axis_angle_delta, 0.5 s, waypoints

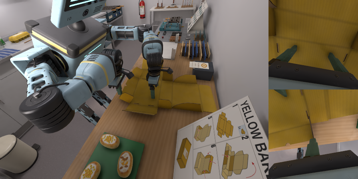R 368 -135 84, 0 -1 -100, 8 -100 1, 0. L 534 0 15, 5 0 -100, 2 -100 0, 108. Base. Camera 646 -554 533, -31 68 -67, 94 33 -9

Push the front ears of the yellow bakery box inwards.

right position: 3.4 0.2 0.5; rotation: 0.06 -0.97 -0.24 0.4; gripper: 0.1
left position: -0.1 0.1 -1.2; rotation: 0.51 0.75 -0.42 0.4; gripper: 10.8
base: 0.0 0.0 0.0
